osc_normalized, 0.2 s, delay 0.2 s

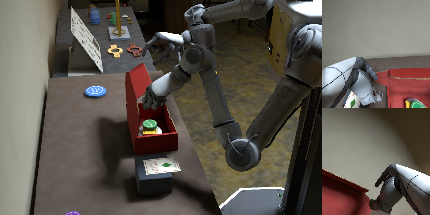R 582 -107 287, 66 12 -74, 75 -5 66, 24, tips 14 22 134, 16 77 136, 7 46 79, -11 44 71. L 572 155 229, 20 -33 -92, -84 -55 2, 21, tips 14 -24 134, 16 -77 136, 7 -47 80, -11 -43 71. Base. Camera 586 1376 948, -3 -86 -51, -100 3 1

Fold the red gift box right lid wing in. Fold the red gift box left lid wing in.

[0.083, -0.067, -0.028, 0.060, 0.162, -0.046, 0.60, 0.000, 0.000, 0.000, 0.000, 0.000, 0.000, 0.000, 0.000, 0.000, 0.000, 0.000, 0.000, 0.166, 0.056, 0.006, 0.072, 0.066, 0.055, 0.59, 0.000, 0.000, 0.000, 0.000, 0.000, 0.000, 0.000, 0.000, 0.000, 0.000, 0.000, 0.000, 0.000, 0.000, 0.000]
